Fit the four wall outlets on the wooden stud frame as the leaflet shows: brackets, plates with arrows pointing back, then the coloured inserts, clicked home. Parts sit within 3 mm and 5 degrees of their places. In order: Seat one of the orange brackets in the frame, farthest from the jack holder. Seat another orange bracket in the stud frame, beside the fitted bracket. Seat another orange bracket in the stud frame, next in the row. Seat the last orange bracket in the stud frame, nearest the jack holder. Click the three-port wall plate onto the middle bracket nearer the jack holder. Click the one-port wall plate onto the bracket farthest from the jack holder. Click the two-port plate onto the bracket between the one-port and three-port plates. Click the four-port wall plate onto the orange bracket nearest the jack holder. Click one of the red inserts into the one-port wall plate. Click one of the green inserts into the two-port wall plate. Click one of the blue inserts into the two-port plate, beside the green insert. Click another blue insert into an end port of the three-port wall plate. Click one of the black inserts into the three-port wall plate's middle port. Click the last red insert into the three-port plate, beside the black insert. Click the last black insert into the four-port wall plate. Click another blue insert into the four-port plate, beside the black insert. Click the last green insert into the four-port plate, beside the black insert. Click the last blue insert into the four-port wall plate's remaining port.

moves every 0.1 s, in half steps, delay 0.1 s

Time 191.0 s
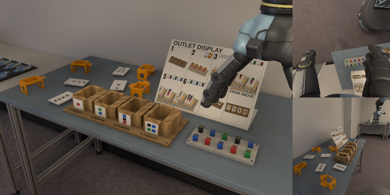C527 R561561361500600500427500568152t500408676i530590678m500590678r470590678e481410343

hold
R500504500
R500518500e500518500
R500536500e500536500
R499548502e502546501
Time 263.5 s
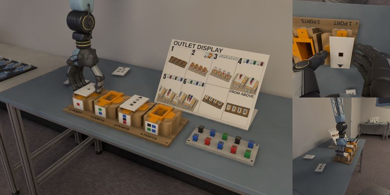C527 R446621514501600500413501550081t500446676i530551678m500551678r470551678e453437523

R504468497
R524470487497500496500
R545482475495500493500
R556492471492500489500
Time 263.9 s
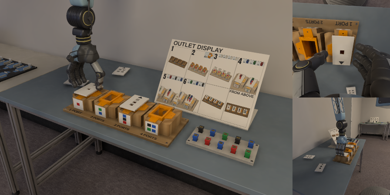C527 R448616513503600499413502550081t500446676i530551678m500551678r470551678e452432522

R553498472492500489500
R532510484
R512520494
R501524498
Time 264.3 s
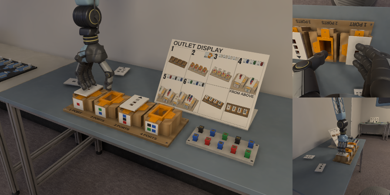C527 R459616507508600495414510550082t500446676i530551678m500551678r470551678e450433523

R498520499
R501520498499500497500
R501518498i500503501r500502501
Ri500503502r500503502
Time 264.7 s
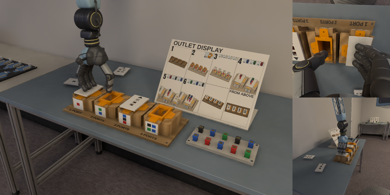C527 R459618508507600496414508550082t500446676i530550677m500551678r470550677e453434522

hold
Rt500499500i500505502m500501500r500505502
R499510497t500498500i500506502m500502500r500506502
R498502499i500507502r500507502
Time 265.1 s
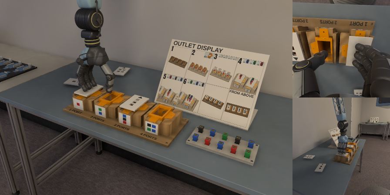C527 R459618508506600497413507550082t500446676i530550677m500551678r470550677e455434521

R492490507496506494500i500507501m500502500
R483478521497512496500r500506501
R472474540499524497500i500500499r500501499
R462480562500536500500i500497499r500498499
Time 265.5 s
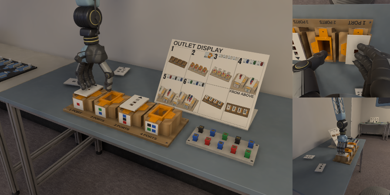C527 R457616509507600495416509554085t500445676i530557679m500553678r470556679e450432523

R450492580501548503500r500497499
R444502595501556503500
R439508600504558502500
R437512600504558502500
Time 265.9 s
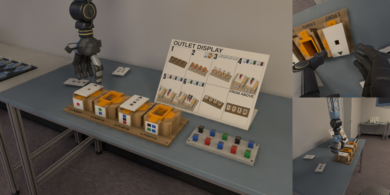C527 R447613526504600494439507579085t500445676i530554678m500553678r470554678e437429528

R438520597505558503500
R440528598505556503500e420536533
R441536596506556501500e408544534
R440540593506554501500
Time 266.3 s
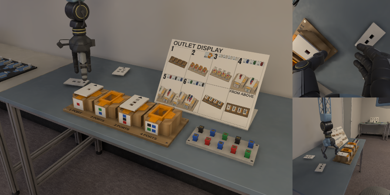C527 R434618547501600496478504598085t500445676i530554678m500553678r470554678e419435536

R447538583504548500500
R457532571504542500500
R469524552505530498500
R481516531504518500500
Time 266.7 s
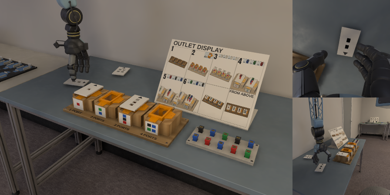C527 R422626566500600498516502599085t500445676i530554678m500553678r470554678e398446542

R491506514503508499500
hold
R500500500
hold
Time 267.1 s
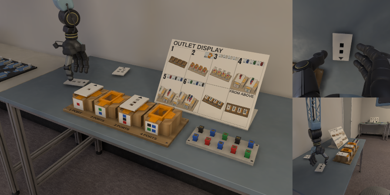C527 R419628570500600500524500597085t500445676i530554678m500553678r470554678e393449542

hold
hold
R500510500500502500500
R499524502
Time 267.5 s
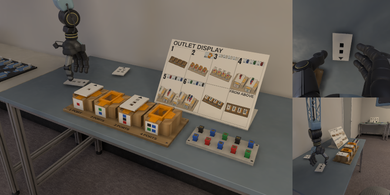C527 R419628570500600500524500597085t500445676i530554678m500553678r470554678e394449542

R497538501
R497542501
R498534499502502501500
R500520500
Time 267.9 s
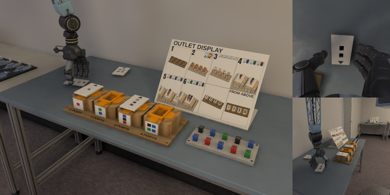C527 R419635570500600499525500597085t500445676i530554678m500553678r470554678e394456543

R500508500
hold
hold
R500500500
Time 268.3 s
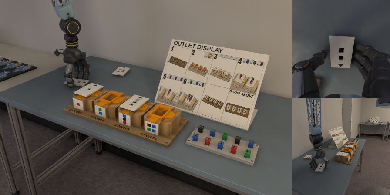C527 R419638570500600500526500597085t500445676i530554678m500553678r470554678e396458544

hold
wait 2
Rt500503500i500496500m500496500r500497500
Rt500505500i500495500m500495500r500495500
Ri500495500m500495500r500495500
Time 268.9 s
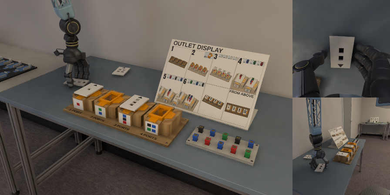C527 R419638570500600500526500597085t500445676i530553678m500553678r470553678e396458544

Rt500505500i500495500m500495500r500495500
Rt500505500i500495500m500495500r500495500
Rt500505500i500495500m500495500r500495500
Rt500505500i500495500m500495500r500495500
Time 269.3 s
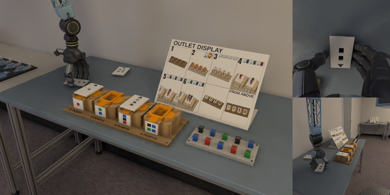C527 R419638570500600500526500597073t500451676i530547678m500546678r470547678e396458544

Rt500505500i500495500m500495500r500495500
Rt500500499i500495500m500500501r500495500
Rt500503499i500499500m500499500r500499500
Rt500509498i500498499m500496499r500497499
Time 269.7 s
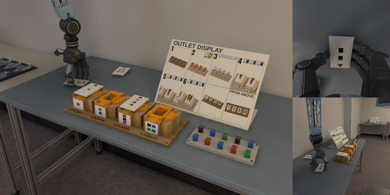C527 R419638570500600500526500597068t500452676i530542678m500543678r470543678e396458544

Rt500515498i500495499m500493499r500495499
R501496498t500515498i500494499r500494499
R502490496500498500500t500515498i500493499m500492499r500493499
R510478489500494500500i500492499r500492499
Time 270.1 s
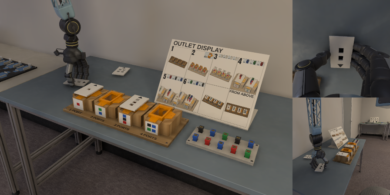C527 R419637570500600500526500597065t500455676i530543678m500543678r470543678e396458544

R522466473500486500500
R537454451498476499500
R551444429497464501500
R562440417499456502500
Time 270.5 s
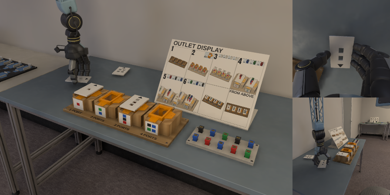C527 R424629563500600500512500599065t500455676i530543678m500543678r470543678e404450542

R569442411499454502500
R571450407497452501500
R569462407497450501500
R571474403498450499500
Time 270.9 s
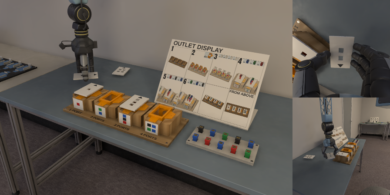C527 R439617543500600500476500597065t500455676i530543678m500543678r470543678e430435533

R578486397498448499500
R579494396499446502500
R579500396499446502500e610500433
R576502397498448499500e595502435
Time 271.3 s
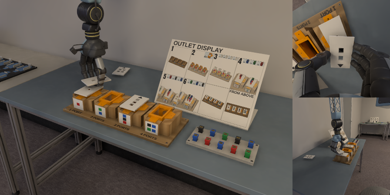C527 R456615522500600500440500580065t500455676i530543678m500543678r470543678e454430520

R571502403498452499500e580504439
R561502418498458499500e565504447
R543502443498470499500e545504462
R524502467500482500500e523504480
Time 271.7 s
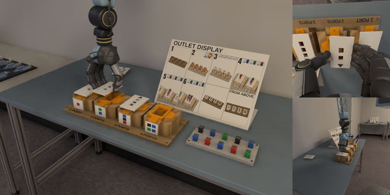C527 R470615502501600500416501555065t500455676i530543678m500543678r470543678e472430507

R511502487
hold
hold
R502506501
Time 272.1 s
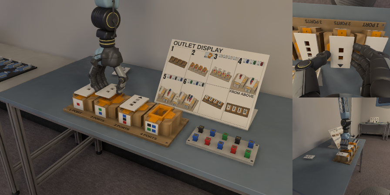C527 R472616500501600500413501550065t500455676i530543678m500543678r470543678e476431504

R502514501
R502518501
R500518500
R499516497
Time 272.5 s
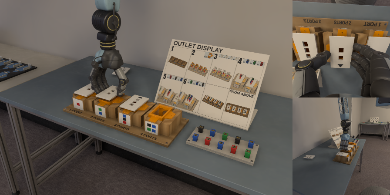C527 R473619500501600500414501550065t500455676i530543678m500543678r470543678e476433504

R501512498
R502508501
R500506500
hold
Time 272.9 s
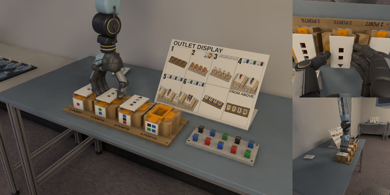C527 R473621500501600500414501550065t500455676i530543678m500543678r470543678e477436505

R500500500
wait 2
Rt500507499i500496499m500496499r500496499
Rt500501500i500500501m500499500r500499500
Rt500499500i500501500m500501500r500501500
hold
